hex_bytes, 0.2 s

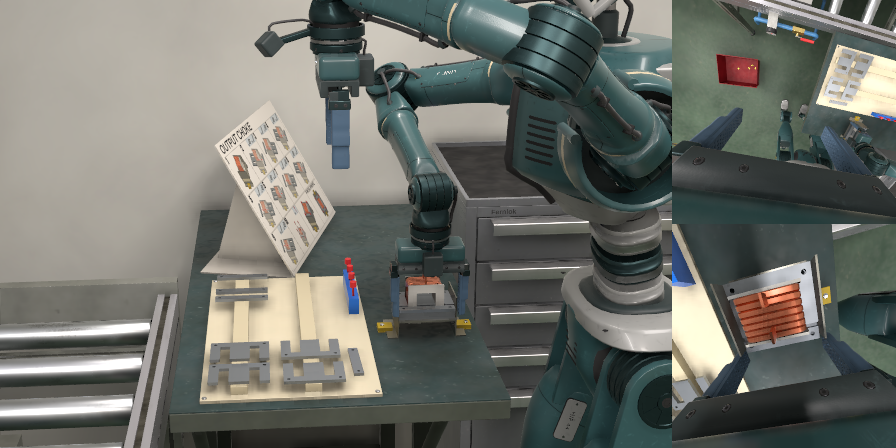R 148 733 1761, 0 100 6, 100 0 6, 101. L -2 346 1354, 0 100 0, -7 0 100, 110. Base. Camera 788, 0 31 95, 100 1 0

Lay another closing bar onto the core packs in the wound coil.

7C47FC7FA800800800153800800800800800800000800800800
